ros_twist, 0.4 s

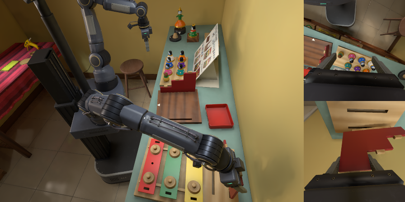R 618 -632 1003, 54 -14 -83, 23 97 -1, 78. L 381 248 1082, 0 0 -100, 0 100 0, 110. Base. Camera 361 -833 1670, -1 69 -72, 99 -11 -12

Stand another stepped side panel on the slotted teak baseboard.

right_twist: {linear: {x: -0.023, y: 0.188, z: 0.079}, angular: {x: 0.02, y: -0.01, z: 0.73}}
right_gripper: {position: 0.066}
left_twist: {linear: {x: -0.001, y: 0.000, z: 0.000}, angular: {x: 0.00, y: 0.00, z: 0.00}}
left_gripper: {position: 0.110}
cmd_vel: {linear: {x: 0.000, y: 0.000}, angular: {z: 0.000}}
